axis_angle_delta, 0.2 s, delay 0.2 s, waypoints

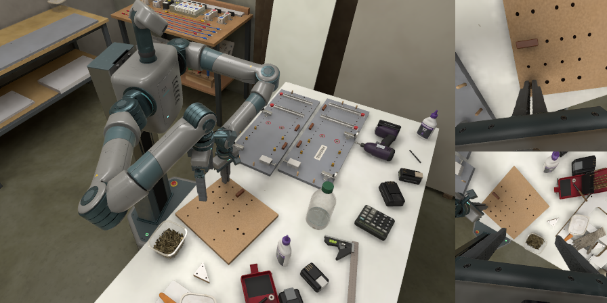R 425 -399 1164, 0 0 -100, 18 -98 0, 122. L 395 -117 834, 0 0 -100, -47 -88 0, 6. Base. Camera 696 -1010 1971, -22 67 -71, 96 29 -2

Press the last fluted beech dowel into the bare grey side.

right position: 0.0 0.1 0.0; rotation: 0.64 -0.29 0.71 0.2
left position: 0.0 0.0 2.0; rotation: -0.41 -0.62 0.67 0.1; gripper: 0.0
base: 0.0 -0.1 0.0
